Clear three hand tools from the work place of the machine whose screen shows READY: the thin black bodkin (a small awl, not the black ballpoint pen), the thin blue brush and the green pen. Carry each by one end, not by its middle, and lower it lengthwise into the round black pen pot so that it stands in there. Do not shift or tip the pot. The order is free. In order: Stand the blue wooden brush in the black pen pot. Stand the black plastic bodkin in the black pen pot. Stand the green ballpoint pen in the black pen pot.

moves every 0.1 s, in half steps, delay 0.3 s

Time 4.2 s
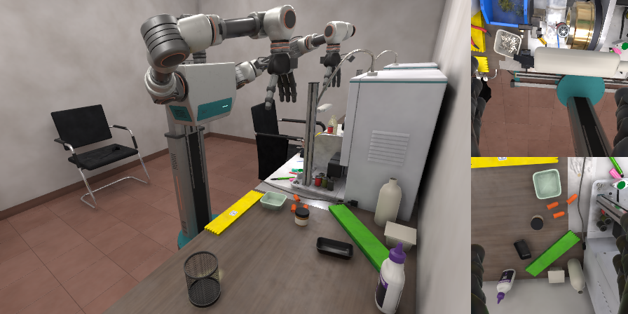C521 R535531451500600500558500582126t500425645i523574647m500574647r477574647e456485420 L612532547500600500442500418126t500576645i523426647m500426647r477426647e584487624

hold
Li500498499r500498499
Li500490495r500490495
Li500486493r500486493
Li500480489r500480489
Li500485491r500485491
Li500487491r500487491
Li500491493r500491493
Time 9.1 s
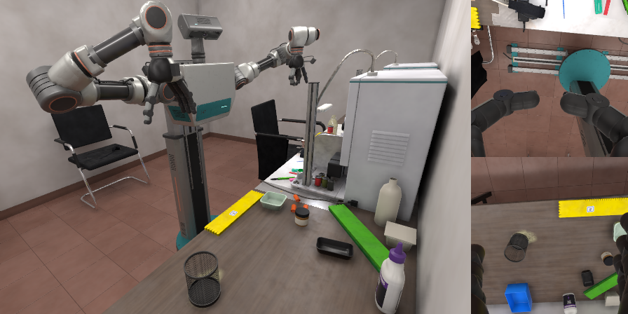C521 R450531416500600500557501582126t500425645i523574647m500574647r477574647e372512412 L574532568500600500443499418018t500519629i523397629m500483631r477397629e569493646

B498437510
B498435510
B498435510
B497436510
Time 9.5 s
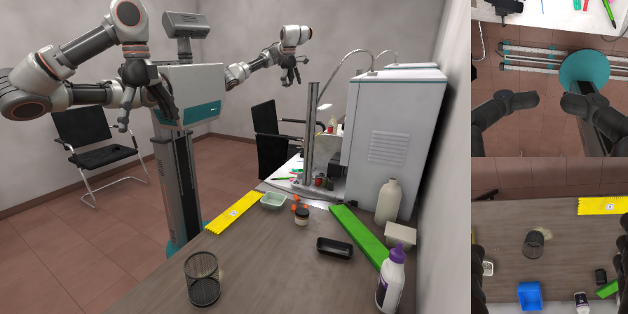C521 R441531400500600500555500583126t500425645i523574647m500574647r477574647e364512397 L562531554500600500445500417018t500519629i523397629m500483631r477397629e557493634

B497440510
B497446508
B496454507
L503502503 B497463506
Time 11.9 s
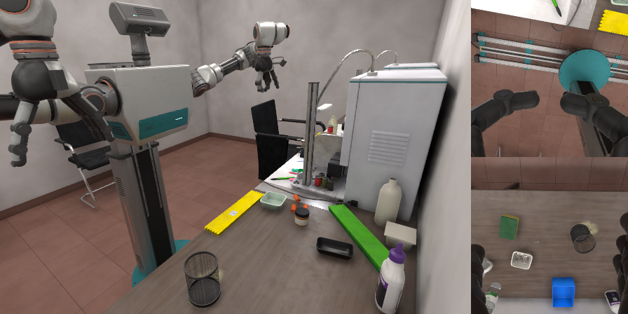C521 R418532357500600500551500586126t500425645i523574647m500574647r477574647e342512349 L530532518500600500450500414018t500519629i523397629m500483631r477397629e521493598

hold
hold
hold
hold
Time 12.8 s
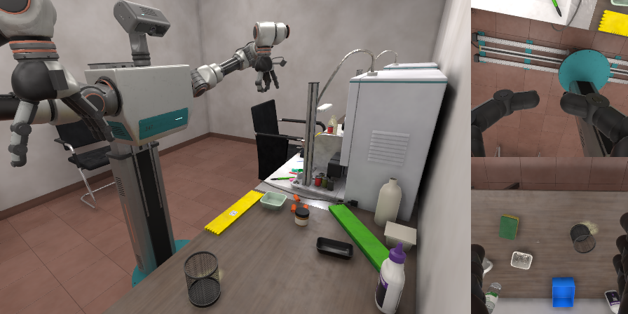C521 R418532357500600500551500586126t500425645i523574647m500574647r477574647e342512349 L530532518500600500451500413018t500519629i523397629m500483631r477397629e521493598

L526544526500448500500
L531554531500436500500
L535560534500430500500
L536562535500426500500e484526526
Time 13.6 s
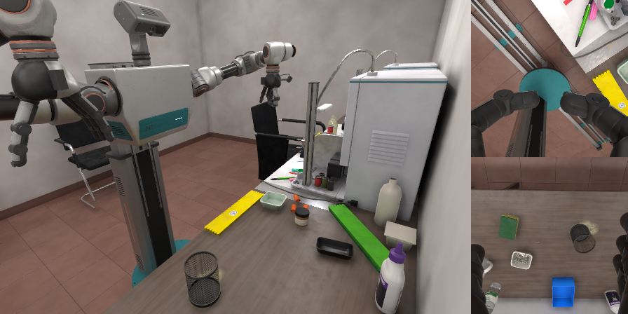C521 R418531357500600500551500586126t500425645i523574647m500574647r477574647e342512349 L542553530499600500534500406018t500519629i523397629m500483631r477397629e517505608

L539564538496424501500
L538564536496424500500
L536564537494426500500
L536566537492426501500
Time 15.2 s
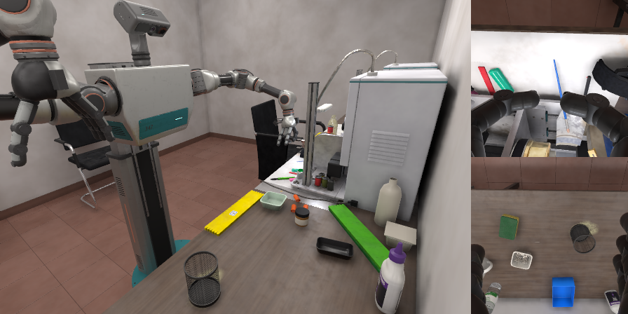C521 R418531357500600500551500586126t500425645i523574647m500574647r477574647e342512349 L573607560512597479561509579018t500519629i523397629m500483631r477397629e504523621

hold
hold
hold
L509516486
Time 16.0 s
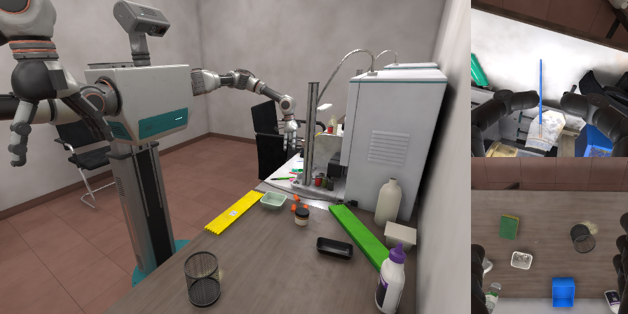C521 R418531357500600500551500586126t500425645i523574647m500574647r477574647e342512349 L578615560516596478545512588018t500519629i523397629m500483631r477397629e509524617

L519532473
L509516486
hold
hold
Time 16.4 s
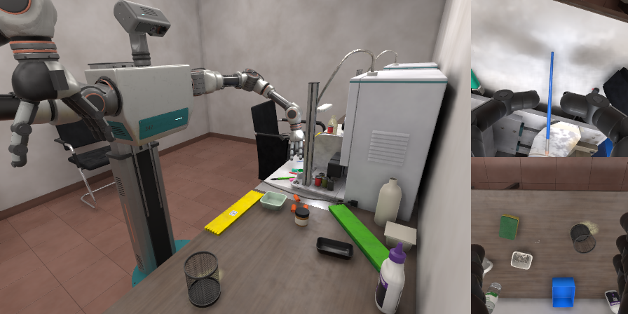C521 R418532357500600500551500586126t500425645i523574647m500574647r477574647e342512349 L584625551516596479544512589018t500519629i523397629m500483631r477397629e519525607

hold
L499514503e498514501
L499530503501500502500e502522495
L499534503
L500530500
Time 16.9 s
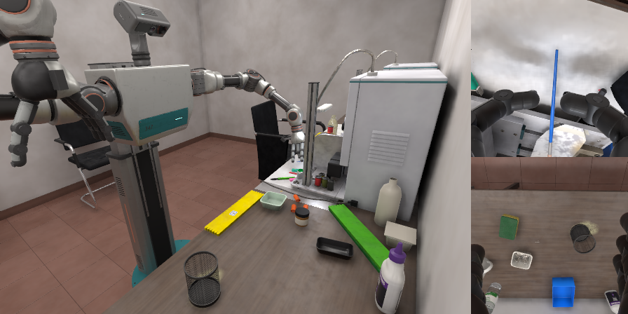C521 R418532357500600500551500586126t500425645i523574647m500574647r477574647e342512349 L585626550517596479544512589018t500519629i523397629m500483631r477397629e520527606

L500524500
L500518500
hold
hold
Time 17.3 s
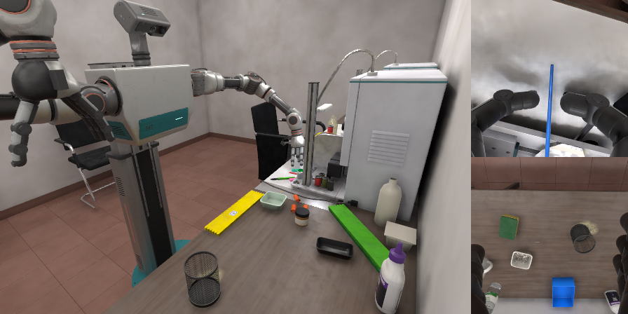C521 R418532357500600500551500586126t500425645i523574647m500574647r477574647e342512349 L584633551515597479544512589018t500519629i523397629m500483631r477397629e521530604

Lt500501502
hold
Lt500499502m500503500
L499502498t500497502m500505500
L499496498m500505500
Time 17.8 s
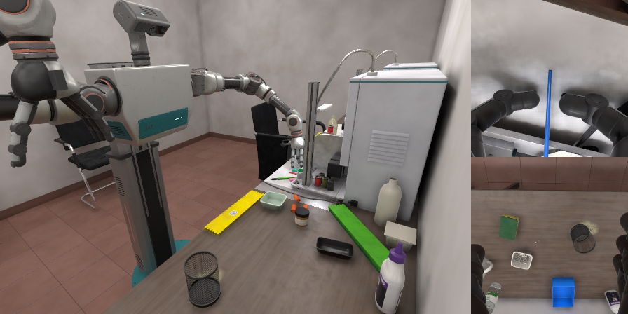C521 R418532357500600500551500586126t500425645i523574647m500574647r477574647e342512349 L585634551516597480544511589017t500518627i523397629m500483631r477397629e521530604

L500496500t500497501m500505500
Lt500496501m500505500
Lt500496500m500505500
Lt500496500m500505500
Lt500496500m500505500
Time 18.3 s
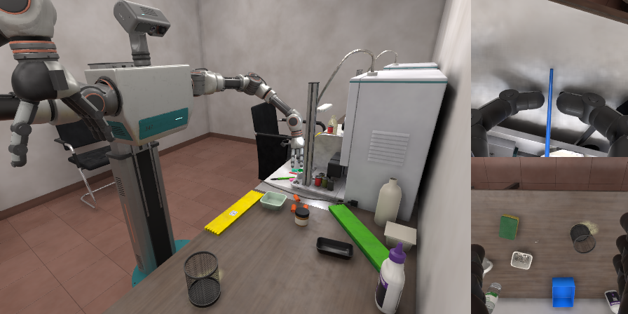C521 R418532357500600500551500586126t500425645i523574647m500574647r477574647e342512349 L585633551516597480544512589008t500515629i523397629m500489631r477397629e521530604

L500500500t500499499m500502498
Lt500496497i500504504m500508495r500504504
Lt500493495i500506505m500513491r500506505
Lt500492494i500506505m500514490r500506505
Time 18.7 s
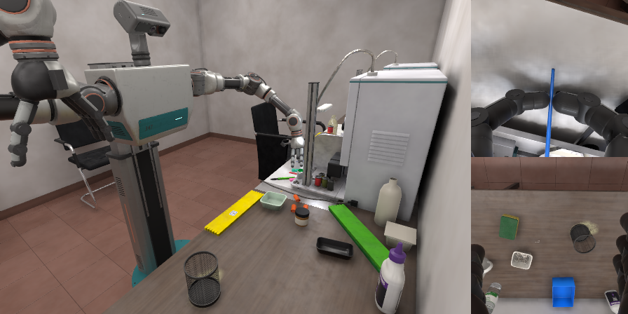C521 R418532357500600500551500586126t500425645i523574647m500574647r477574647e342512349 L585633551516597479544512589001t500511630i523397629m500493632r477397629e521530605

Lt500491494i500506505m500514491r500506505
Lt500493496i500506505m500510494r500506505
L498500501t500496499i500507505m500507497r500507505
L487492505t500499500i500502502m500503499r500502502
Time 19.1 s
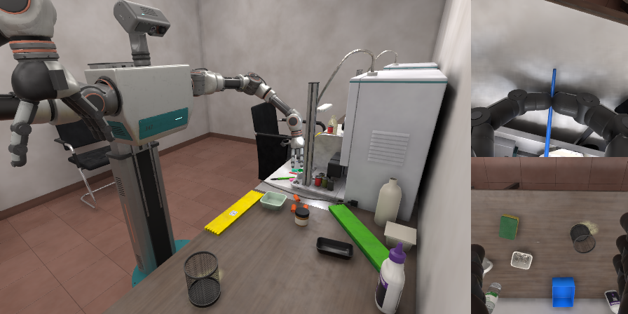C521 R418532357500600500551500586126t500425645i523574647m500574647r477574647e342512349 L585633551516597479544512589000t500510627i523403634m500496629r477403634e521530605

L471480509i500498498r500498498
L451466513i500498498r500498498
L432458514
L422454514
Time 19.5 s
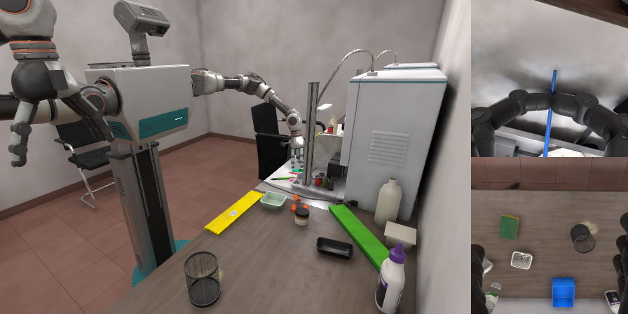C521 R418532357500600500551500586126t500425645i523574647m500574647r477574647e342512349 L583632552516597480544512589000t500510628i523409639m500496630r477409639e520529606

L421454512
L436464508
L457476506
L480488504
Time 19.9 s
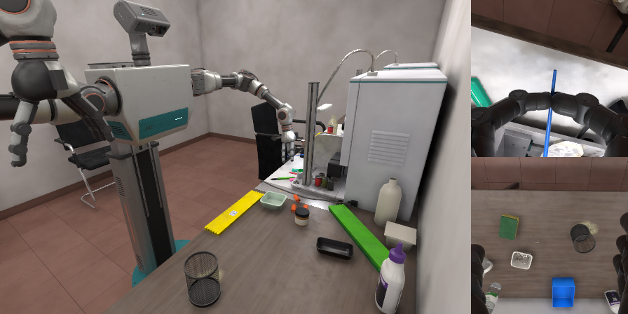C521 R418532357500600500551500586126t500425645i523574647m500574647r477574647e342512349 L570624554516597480544511589000t500510628i523407637m500496630r477407637e509526617

L494498500
hold
L500500500
L497498499
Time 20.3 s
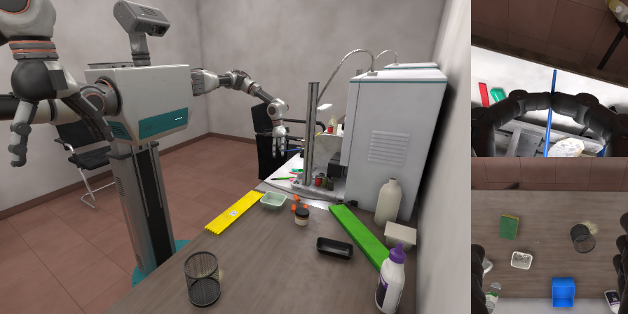C521 R418532357500600500551500586126t500425645i523574647m500574647r477574647e342512349 L560618556516597479544512589000t500510628i523407637m500496630r477407637e501525623

L490490485498496507500
L482478466495490515500
L472462445492482523500
L460452426488476530500
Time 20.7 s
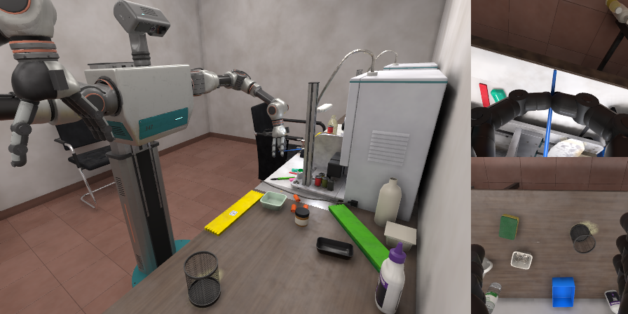C521 R418532357500600500551500586126t500425645i523574647m500574647r477574647e342512349 L559618556515597479544512589000t500510628i523407637m500496630r477407637e501525623

L450444412485472538500
L445438404484470541500
L444434402484468541500
L441436401483468543500
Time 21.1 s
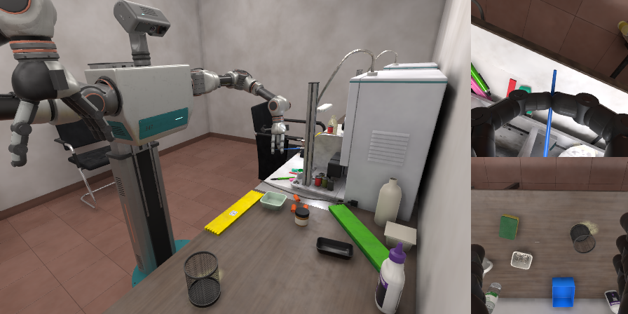C521 R418532357500600500551500586126t500425645i523574647m500574647r477574647e342512349 L552609542500596474526525593000t500510628i523407637m500496630r477407637e506524619

Re501500502 L441438401483470543500e532490472
L443442400484470541500
L446446397485472538500
L446452392484472536500
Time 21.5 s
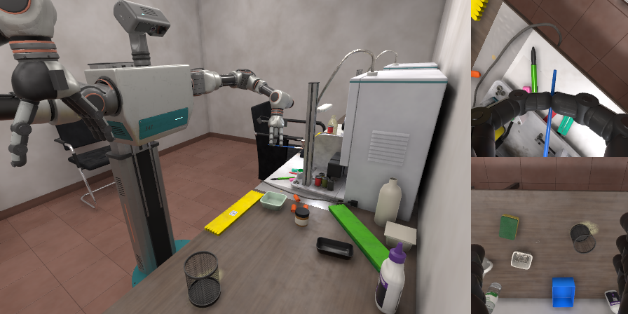C521 R418532357500600500551500586126t500425645i523574647m500574647r477574647e342512349 L539595520479589460494539592000t500510628i523407637m500496630r477407637e513523614

L447456388484474534500
L448460385485474532500
L449466383486476529500e545496441
L450470380488478529500
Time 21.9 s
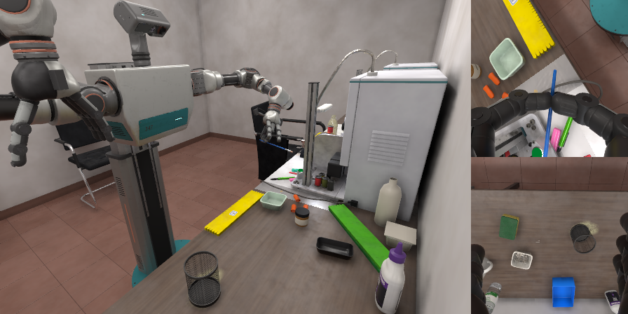C521 R418531357500600500551500586126t500425645i523574647m500574647r477574647e342512349 L526583497466577446463542583000t500510628i523407637m500496630r477407637e521522605

L451474377487480527500
Re498502501 L453480377488480524500e547486408
L455484376489482522500e547472395
L457488375490482519500e539484388
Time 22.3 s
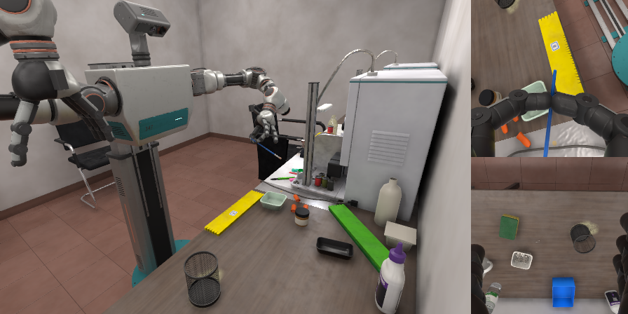C521 R418532357500600500551500586126t500425645i523574647m500574647r477574647e342512349 L515575472460563434441538572000t500510628i523407637m500496630r477407637e532522589

L458494373490484517500e533494383
L460494372491484516500e526506380
L460496372493484516500e517520379
L458496373491484514500e508538385
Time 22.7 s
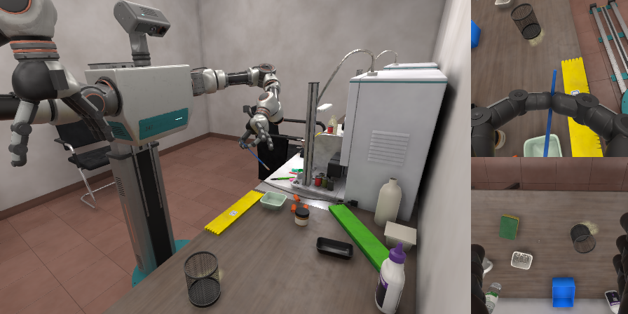C521 R418532357500600500551500586126t500425645i523574647m500574647r477574647e342512349 L506572448459553426429532562000t500510628i523407637m500496630r477407637e539518571

L460496372491484514500e497554389
L460498372491484514500e489566390
L460498372491484516500e478584395
L460496372493484516500e468586397
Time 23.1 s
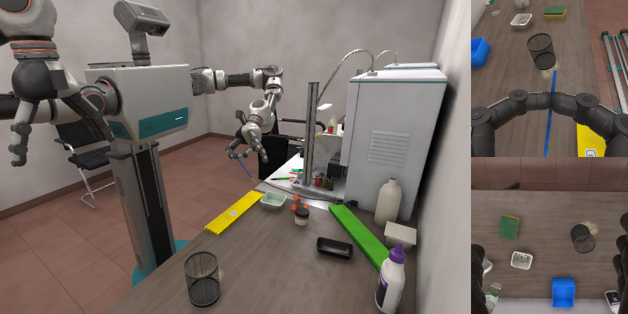C521 R418532357500600500551500586126t500425645i523574647m500574647r477574647e342512349 L495570417461543419418524552000t500510628i523407637m500496630r477407637e542524539

L459498374493484514500e456582395
L458496373491484514500e445576393
L459496370491484516500e432574394
L460496372493484516500e420570396
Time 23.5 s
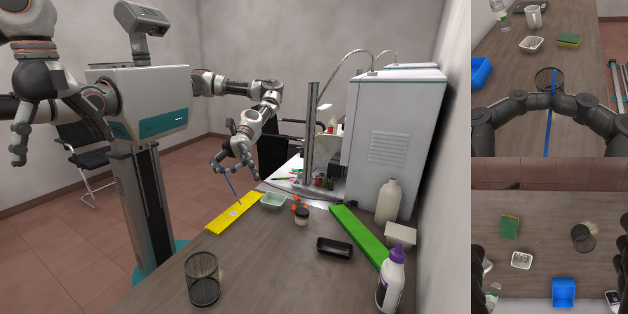C521 R418532357500600500551500586126t500425645i523574647m500574647r477574647e342512349 L486569389464534413411515543000t500510628i523407637m500496630r477407637e536539515

L462498382493486514500e415562405
L466498393494486513500
L475498420495488509500
L484500448496492506500
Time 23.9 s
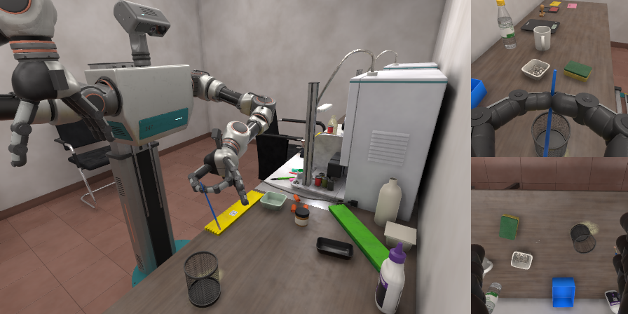C521 R418532357500600500551500586126t500425645i523574647m500574647r477574647e342512349 L477567361469526409406505534000t500510628i523407637m500496630r477407637e520552493

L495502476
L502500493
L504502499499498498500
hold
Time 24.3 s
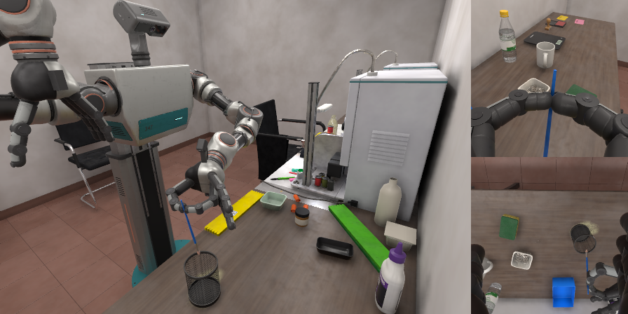C521 R418532356500600500551500586126t500425645i523574647m500574647r477574647e342512349 L472567346472521406404499528000t500510628i523407637m500495630r477407637e509556483

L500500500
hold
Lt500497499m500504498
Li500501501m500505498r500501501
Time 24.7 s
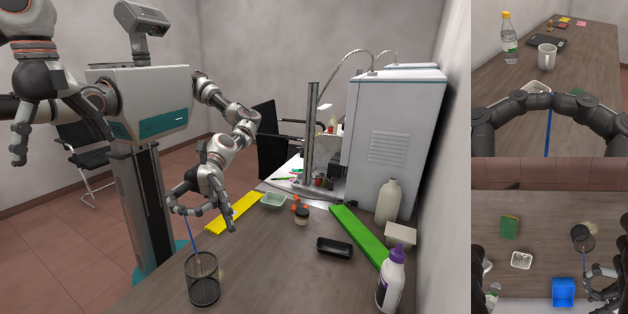C521 R418532357500600500551500586126t500425645i523574647m500574647r477574647e342512349 L472567345473521406404500527000t500510628i523407637m500497629r477407637e508557483

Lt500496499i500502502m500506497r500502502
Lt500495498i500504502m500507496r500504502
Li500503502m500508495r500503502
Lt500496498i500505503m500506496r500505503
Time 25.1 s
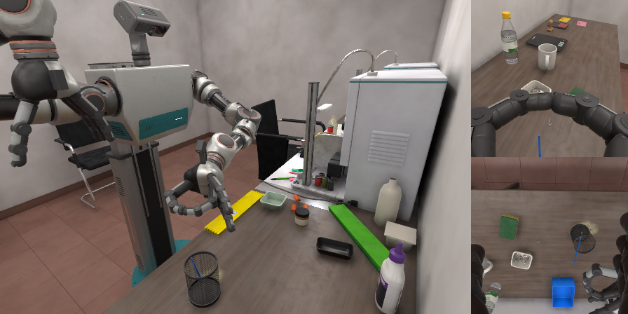C521 R418532357500600500551500586126t500425645i523574647m500574647r477574647e342512349 L472566346474521406404500527000t500510628i523407637m500496630r477407637e508557483

Lt500499500i500507504m500502499r500507504
Lt500500499i500504502m500501499r500504502
Lt500502500i500498499m500498500r500498499
Lt500506500i500488492m500492500r500488492
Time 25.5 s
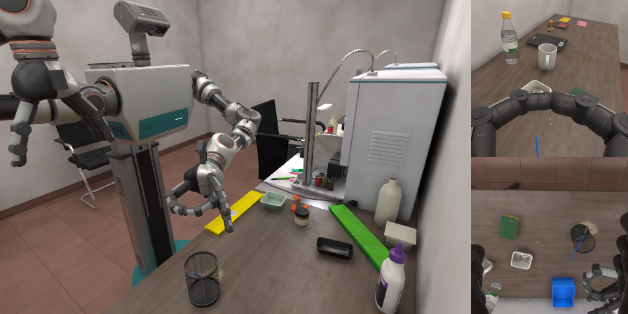C521 R418532357500600500551500586126t500425645i523574647m500574647r477574647e342512349 L472567346474521406404500527000t500509628i523411639m500496630r477411639e508557483

Lt500509501i500485490m500488500r500485490
Li500487490m500489501r500487490
Lt500505500
Li500497497m500497500r500497497
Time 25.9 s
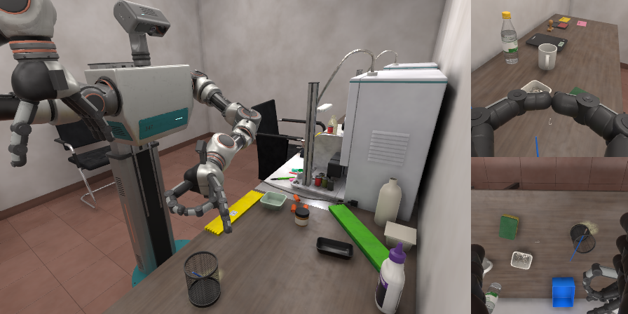C521 R418532357500600500551500586126t500425645i523574647m500574647r477574647e342512349 L472567346474521406404500527001t500512628i523411639m500493630r477411639e508557483

Lt500501500i500496496r500496496
Li500496496r500496496
Le496508500
Le490520502
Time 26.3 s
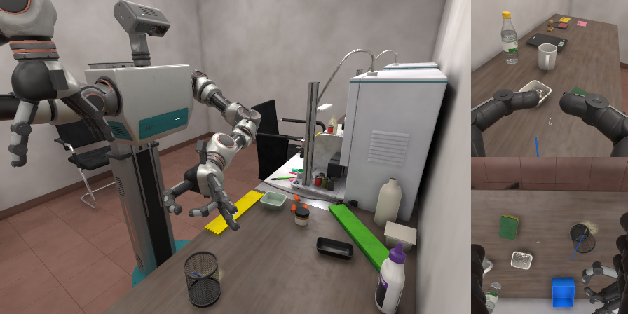C521 R418532357500600500551500586126t500425645i523574647m500574647r477574647e342512349 L472567346474521406404500527018t500519628i523401632m500483631r477401632e508557483

Le484530502
Le480534504
Le477536501
L499504498502500499500e477530501
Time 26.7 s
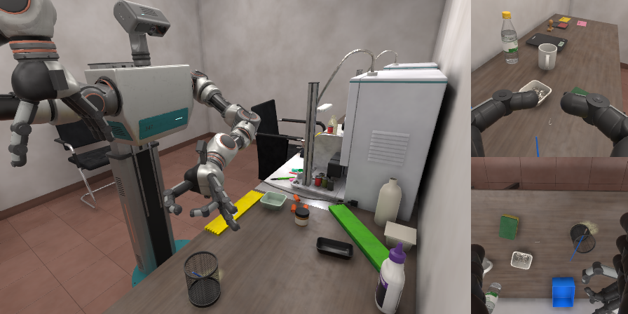C521 R418532357500600500551500586126t500425645i523574647m500574647r477574647e342512349 L472567346474521406404500527019t500519629i523401632m500483631r477401633e507559483

L500520496509500501500
L502534495514500503500
L503542492516500502500
L503546492518502502500
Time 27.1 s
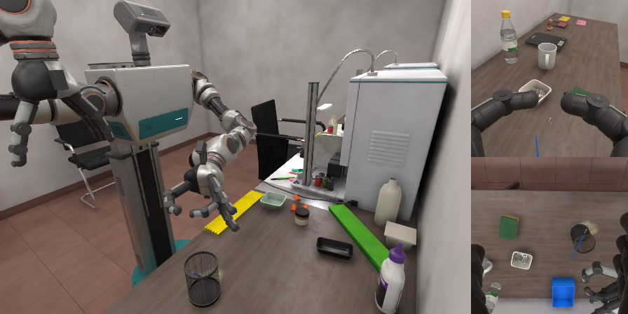C521 R418531357500600500551500586126t500425645i523574647m500574647r477574647e342512349 L472568345473523407404499527019t500519629i523401633m500483631r477401633e503565483

L503546492520502503500
L503546492520500503500
L503546492520500503500e500460478
L505548491520502503500e498452473
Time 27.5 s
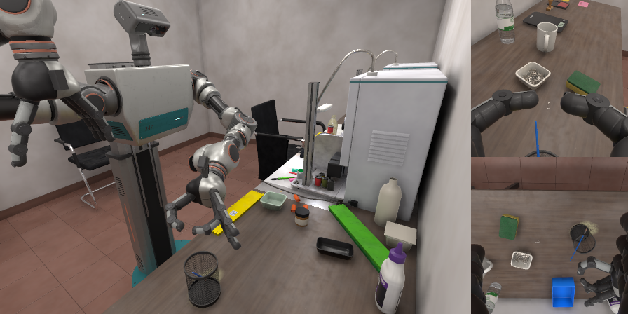C521 R418532357500600500551500586126t500425645i523574647m500574647r477574647e342512349 L473578344472535411404493528019t500519629i523401633m500483631r477401633e503560480

L505546491522502502500
L505546491520502503500
L502544493518502502500e473486474
L500542496515500500500
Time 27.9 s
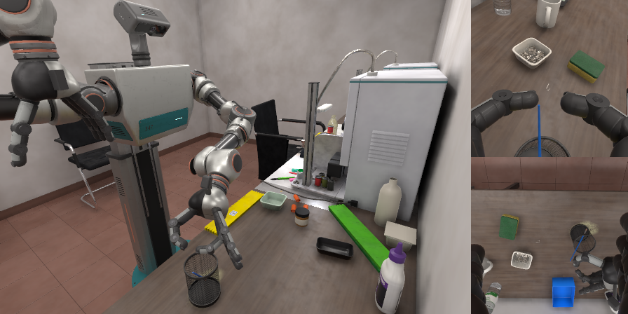C521 R418532357500600500551500586126t500425645i523574647m500574647r477574647e342512349 L473588342470545416405488527019t500519629i523401633m500483631r477401633e503554476

L500536500511500500500
L500528504506500500500
L498526507
L498524507
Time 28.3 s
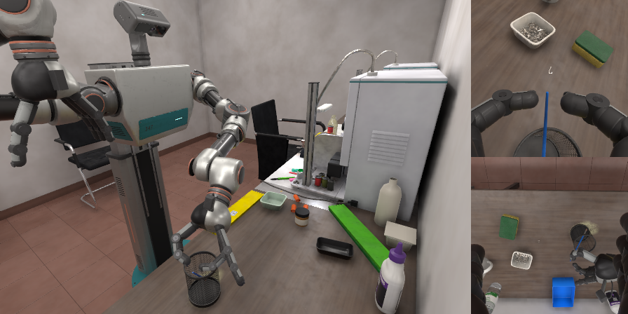C521 R418532357500600500551500586126t500425645i523574647m500574647r477574647e342512349 L474597341469554422405483527019t500519629i523401633m500483631r477401633e498550471

L498522505
L498518505
L499510503
hold
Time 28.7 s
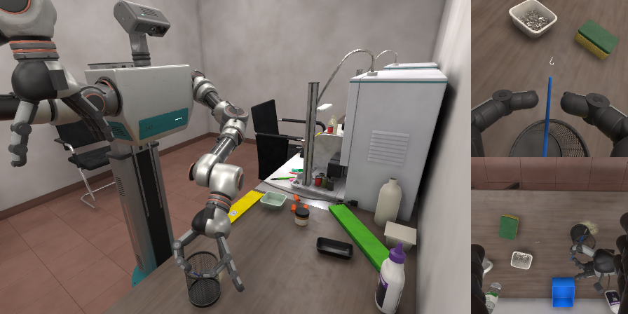C521 R418532357500600500551500586126t500425645i523574647m500574647r477574647e342512349 L473604342469556423405483526019t500519629i523401633m500483631r477401633e496553471

L500500500
hold
Lt500496500m500504500
Lt500495500m500505500
Lt500495500m500505500
Lt500496500m500505500
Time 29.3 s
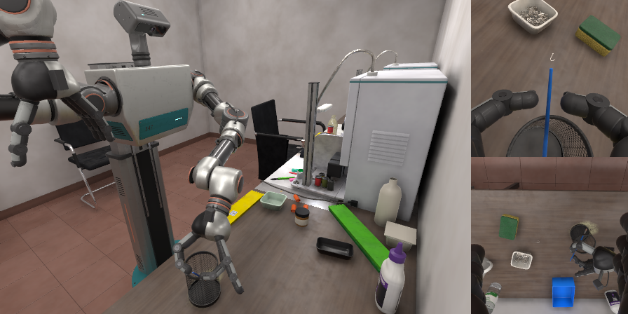C521 R418532357500600500551500586126t500425645i523574647m500574647r477574647e342512349 L473605343469556423405483526018t500518629i523401633m500483631r477401633e496554471

Lt500497500m500505500
Lt500497500m500505500
Lt500496500m500505500
Lt500496500m500505500
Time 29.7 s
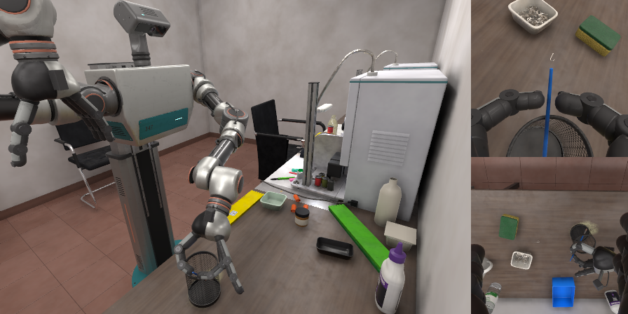C521 R418532357500600500551500586126t500425645i523574647m500574647r477574647e342512349 L473605343469556423405483526006t500514629i523401633m500489631r477401633e496554471

Lt500500499i500496497m500501499
Lt500497497i500498498m500506495r500498498
Lt500494495i500502501m500512492r500501501
Lt500492494i500506505m500514491r500504503
